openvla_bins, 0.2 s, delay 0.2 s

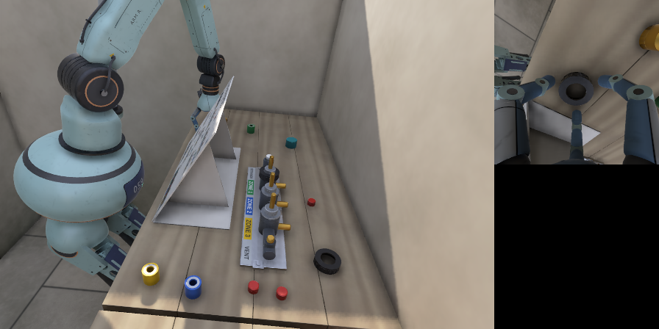R -145 -134 1120, -9 84 53, 100 5 7, 75, tips 0 -45 146, 39 23 146, -40 23 146. Base. Camera 521, 8 -84 -53

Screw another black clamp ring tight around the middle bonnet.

128 129 129 128 128 128 134 128 128 128 128 128 128 128 128 128 128 128 128
